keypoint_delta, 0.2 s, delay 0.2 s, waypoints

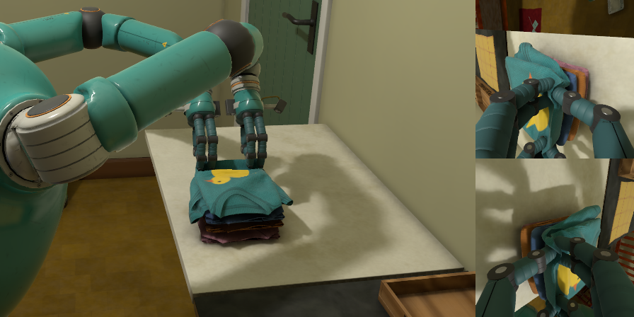R 65 545 1190, 15 77 -62, 20 -63 -75, 0, tips 0 -6 142, 12 7 146, -12 8 146. L -34 547 1167, 14 77 -63, -22 64 73, 0, tips 0 5 143, 12 -8 145, -12 -8 145. Base. Camera 1418, 2 41 91, 100 -6 0

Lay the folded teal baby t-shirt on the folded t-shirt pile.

R501501501498502501498502501t500518489i500484491m500482491 L499500500501501501502501501t500480488i500517491m500518491 B500500500
